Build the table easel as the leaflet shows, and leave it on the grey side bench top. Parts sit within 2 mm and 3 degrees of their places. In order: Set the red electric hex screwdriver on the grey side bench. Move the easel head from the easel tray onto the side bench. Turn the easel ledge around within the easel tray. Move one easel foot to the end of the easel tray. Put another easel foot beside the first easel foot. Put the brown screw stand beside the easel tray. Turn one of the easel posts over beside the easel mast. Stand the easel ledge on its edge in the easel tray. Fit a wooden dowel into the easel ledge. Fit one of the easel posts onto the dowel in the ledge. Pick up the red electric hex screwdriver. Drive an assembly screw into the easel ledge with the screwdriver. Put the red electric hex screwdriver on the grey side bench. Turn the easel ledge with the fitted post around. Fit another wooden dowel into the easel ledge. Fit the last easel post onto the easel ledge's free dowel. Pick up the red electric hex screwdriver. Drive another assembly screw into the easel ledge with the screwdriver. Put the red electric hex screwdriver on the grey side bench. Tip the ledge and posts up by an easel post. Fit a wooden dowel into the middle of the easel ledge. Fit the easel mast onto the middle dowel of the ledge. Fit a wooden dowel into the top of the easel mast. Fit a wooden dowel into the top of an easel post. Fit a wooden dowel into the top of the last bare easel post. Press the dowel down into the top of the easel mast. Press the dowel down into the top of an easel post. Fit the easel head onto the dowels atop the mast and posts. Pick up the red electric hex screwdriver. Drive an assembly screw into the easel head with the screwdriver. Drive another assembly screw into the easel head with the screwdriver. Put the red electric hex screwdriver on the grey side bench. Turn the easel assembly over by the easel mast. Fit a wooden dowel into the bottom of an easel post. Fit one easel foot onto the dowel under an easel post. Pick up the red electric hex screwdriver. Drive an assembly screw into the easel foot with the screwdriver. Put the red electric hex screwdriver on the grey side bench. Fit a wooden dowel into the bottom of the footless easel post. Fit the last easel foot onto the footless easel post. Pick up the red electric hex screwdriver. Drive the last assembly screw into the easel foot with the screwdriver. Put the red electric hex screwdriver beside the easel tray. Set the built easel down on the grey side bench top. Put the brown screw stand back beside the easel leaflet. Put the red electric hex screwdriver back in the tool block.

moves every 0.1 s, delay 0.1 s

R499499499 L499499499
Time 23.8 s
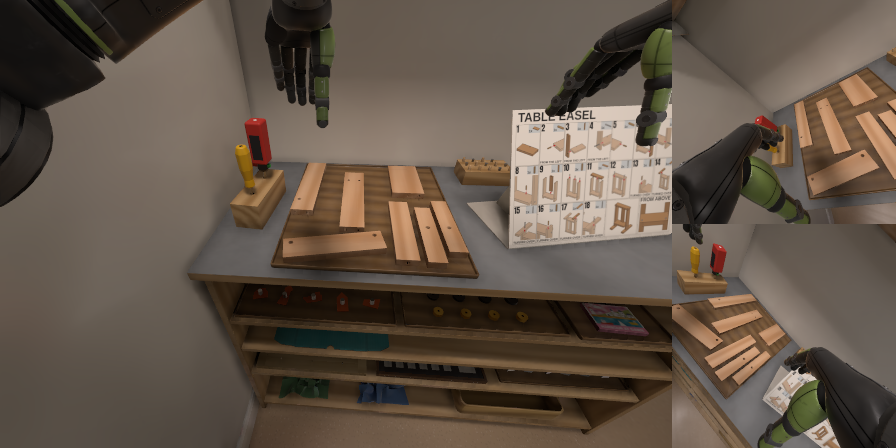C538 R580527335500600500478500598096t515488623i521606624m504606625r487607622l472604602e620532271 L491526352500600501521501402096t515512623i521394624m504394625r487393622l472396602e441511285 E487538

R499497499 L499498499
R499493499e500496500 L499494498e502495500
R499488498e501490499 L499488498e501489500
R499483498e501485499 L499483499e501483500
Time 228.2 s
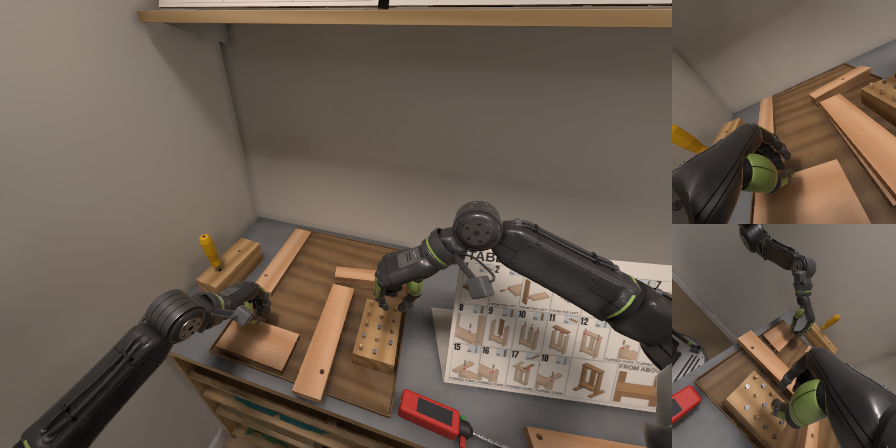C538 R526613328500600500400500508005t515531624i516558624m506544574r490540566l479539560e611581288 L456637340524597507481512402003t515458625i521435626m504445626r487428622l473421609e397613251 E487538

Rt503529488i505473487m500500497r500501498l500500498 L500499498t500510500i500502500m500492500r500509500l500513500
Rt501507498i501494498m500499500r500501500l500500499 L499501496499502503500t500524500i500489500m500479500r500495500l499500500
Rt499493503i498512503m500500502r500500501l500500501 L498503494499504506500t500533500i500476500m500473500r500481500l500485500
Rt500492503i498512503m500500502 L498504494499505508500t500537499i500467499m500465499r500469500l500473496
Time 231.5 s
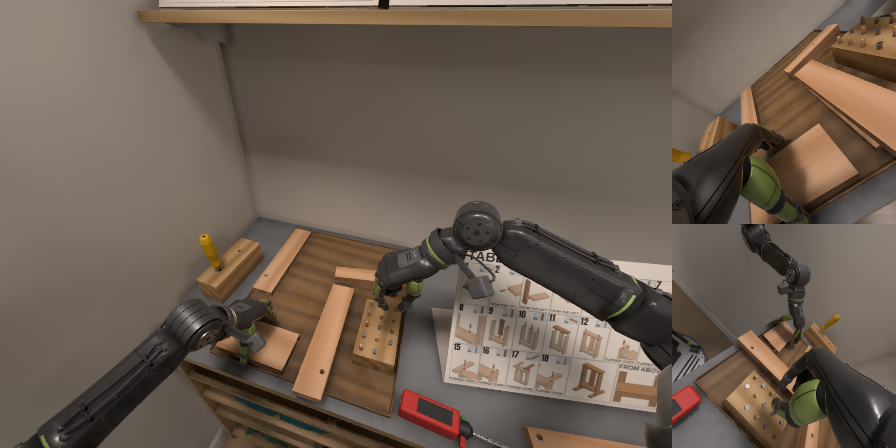C538 R526613328500600500400500509005t515532624i516561625m506543574r490540566l479539560e611581288 L454650335501600500465500406096t515512623i521397625m504393625r487394622l472396602e397612253 E487538

L502503507
L504500509
L504499509
L503499509
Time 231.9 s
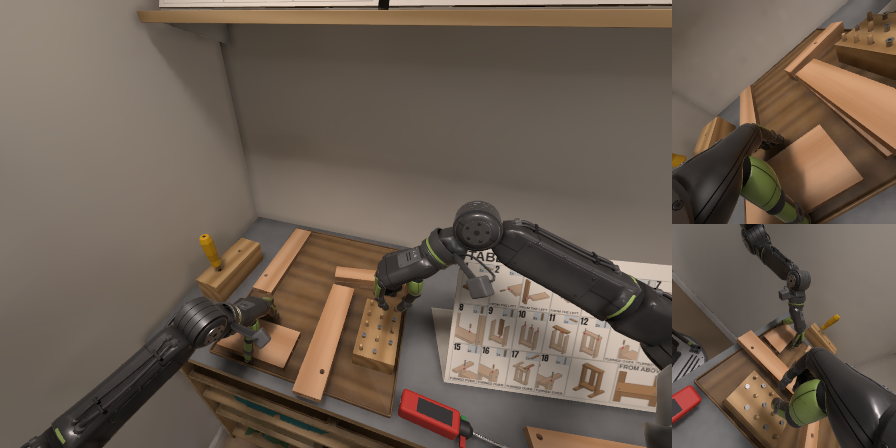C538 R526613328500600500400500509005t515532624i516561625m506543574r490540566l479539560e611581288 L455651339501600500466501406096t515514622i521397625m504393625r487394622l472396602e400613256 E487538

L503499509t501498501
L503499508
L501498503
L499497498t500497501
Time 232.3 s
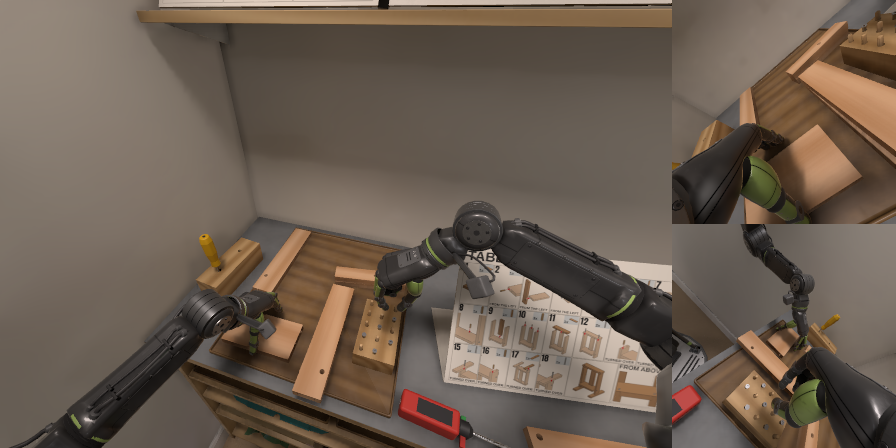C538 R526613328500600500400500509005t515532624i516561625m506543574r490540566l479539560e611581288 L456651342501600500466501406096t516513623i521397625m504393625r487394622l472396602e402612258 E487538

hold
hold
Lt500501500
hold
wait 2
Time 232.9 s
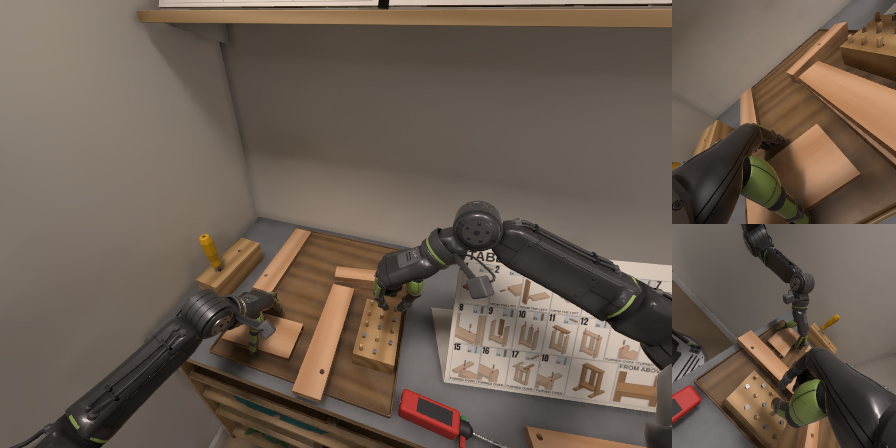C538 R526613328500600500400500509005t515532624i516561625m506543574r490540566l479539560e611581288 L456651342501600500466501406096t516512623i521397625m504393625r487394622l472396602e402612258 E487538

L501499494500498500500
L502500490501496500500
L502504492
L500508496
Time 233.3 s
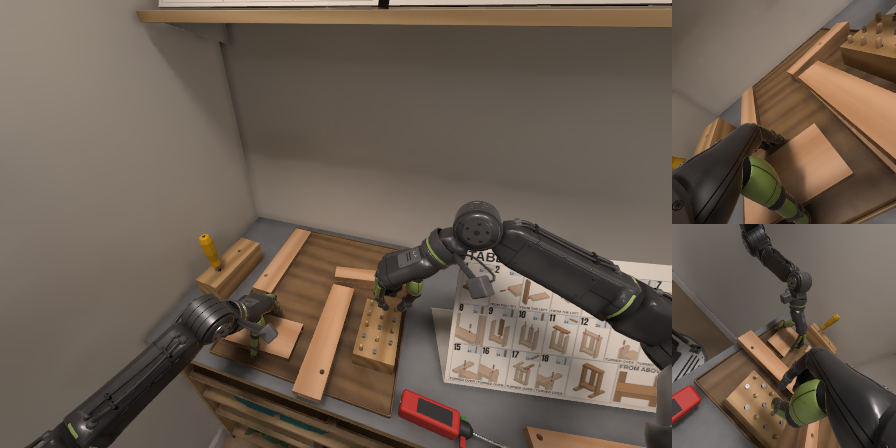C538 R526613328500600500400500509005t515532624i516561625m506543574r490540566l479539560e611581288 L457652339501600501469502405096t516512623i521397625m504393625r487394622l472396602e402614256 E487538

L500507499500499500500
L500505499
hold
Li500496499
